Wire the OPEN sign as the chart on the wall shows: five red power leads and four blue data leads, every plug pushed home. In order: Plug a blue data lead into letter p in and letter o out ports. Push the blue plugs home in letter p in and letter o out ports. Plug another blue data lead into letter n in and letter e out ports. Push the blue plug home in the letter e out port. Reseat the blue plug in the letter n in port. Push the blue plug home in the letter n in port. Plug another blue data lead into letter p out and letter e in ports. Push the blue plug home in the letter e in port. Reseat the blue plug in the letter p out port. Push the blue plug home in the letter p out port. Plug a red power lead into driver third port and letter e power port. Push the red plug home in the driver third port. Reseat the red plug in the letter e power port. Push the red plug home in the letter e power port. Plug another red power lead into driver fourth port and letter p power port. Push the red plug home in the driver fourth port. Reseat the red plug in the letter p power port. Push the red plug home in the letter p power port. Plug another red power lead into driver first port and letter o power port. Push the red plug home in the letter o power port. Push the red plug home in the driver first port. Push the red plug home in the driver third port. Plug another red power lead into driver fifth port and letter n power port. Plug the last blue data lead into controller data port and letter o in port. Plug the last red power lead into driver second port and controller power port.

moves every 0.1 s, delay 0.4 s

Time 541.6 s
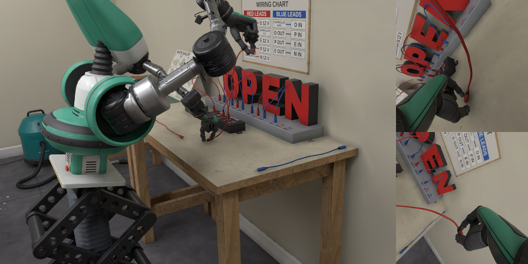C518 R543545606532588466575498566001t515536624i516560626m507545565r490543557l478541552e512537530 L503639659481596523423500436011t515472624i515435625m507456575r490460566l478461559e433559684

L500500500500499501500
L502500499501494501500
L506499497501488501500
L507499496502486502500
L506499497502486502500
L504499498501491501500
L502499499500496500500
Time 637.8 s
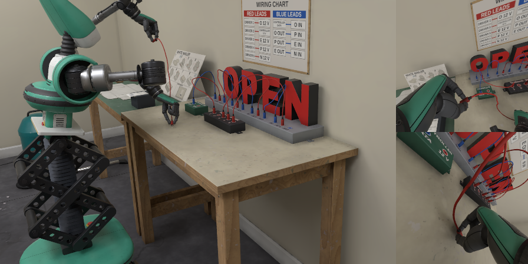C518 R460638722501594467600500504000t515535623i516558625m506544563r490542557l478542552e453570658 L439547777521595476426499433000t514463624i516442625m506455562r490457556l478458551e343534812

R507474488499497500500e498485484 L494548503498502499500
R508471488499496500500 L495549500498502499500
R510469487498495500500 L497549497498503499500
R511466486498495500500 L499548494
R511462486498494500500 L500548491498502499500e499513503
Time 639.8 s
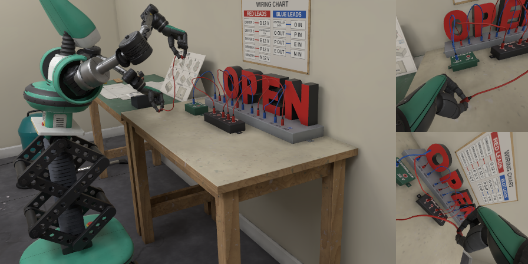C518 R478557704520589460589501546001t515536623i516558625m506545563r490543556l478542551e442541631 L441634763523590463418498443000t514463624i516442625m506455562r490457556l478458551e347568822

R500493501e496492500 L501502498
R500496500e497495499
Re498498499
hold
R500499500500499500500
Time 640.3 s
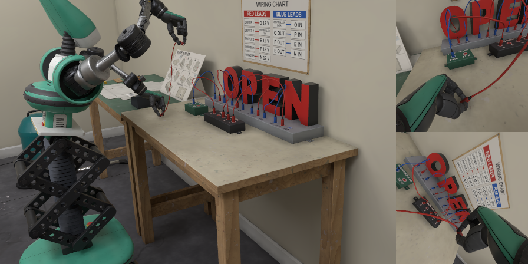C518 R479544705523588459586501551001t515536623i516558625m506545563r490543556l478542551e441535635 L443638760523590463418498443000t514463624i516442625m506455562r490457556l478458551e351570820

hold
R499500500
hold
hold
hold
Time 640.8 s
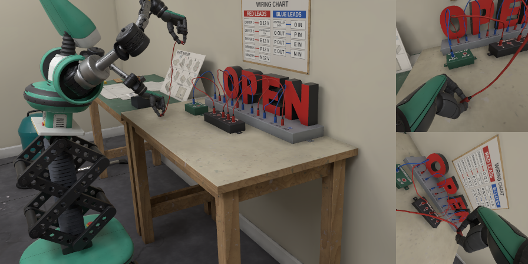C518 R479544705524588459586501552001t515536623i516558625m506545563r490543556l478542551e440534635 L443638760523590463418498443000t514463624i516442625m506455562r490457556l478458551e352571820

R499501500
hold
hold
hold
hold
R500499500
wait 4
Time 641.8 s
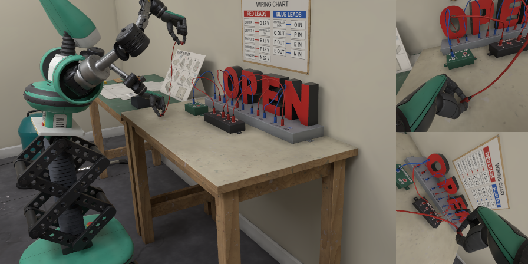C518 R478544705524588459586501552001t515536623i516558625m506545563r490543556l478542551e440534635 L443638760523590463418498443000t514463624i516442625m506455562r490457556l478458551e352571820

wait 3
Lt501493498i501507498
Lt499500500i500501500
Lt500501500i500499500
Lt500502500i500499500
Li500498500
Lt500502500i499497500
Lt500506500i499494500m500501504r500501502l500501503
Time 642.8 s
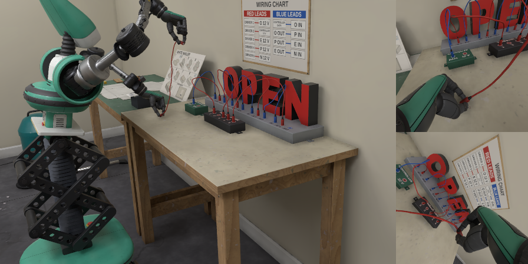C518 R478544705524588459585501552001t515536623i516558625m506545563r490543556l478542551e440534635 L443638760523590463418498443001t514464624i516441626m506455562r490457556l478458551e352570820

Lt501506500r500502506
Lm500501508r500501505l501502506
Lm500500505l501501503
Lm500500503r500500502l500500502
Li500501499m500500502r500500502l500500502
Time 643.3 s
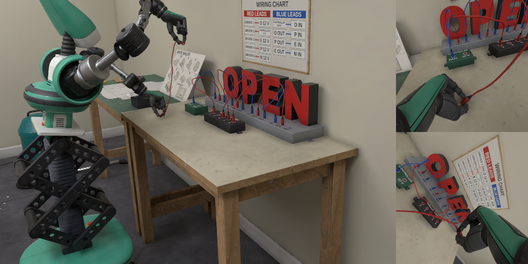C518 R478544705524588459585501552001t515536623i516558625m506545563r490543556l478542551e440534635 L443638760523590463418498443007t514469624i515436626m506456564r490458557l478459552e352570820

Lm500500502r500500502
Lm500500502r500500502
L500499500502501501500m500500502r500500502l500500501
L500499499506501504500m500500502l500500501
L501499498510501506500m500500502r500501501
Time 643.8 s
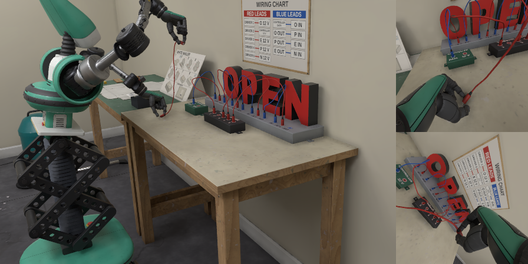C518 R478544705524588459585501552001t515536623i516558625m506545563r490543556l478542551e440534635 L443638760523590463418498443011t515472624i515435625m506457571r490459563l478460557e352571820

L502499497512501508500r500501501
L502499498513501508500
L502499498514501508500l501501501e526486485
L502500498514501509500
L502500497514501509500
L501500497514501509500
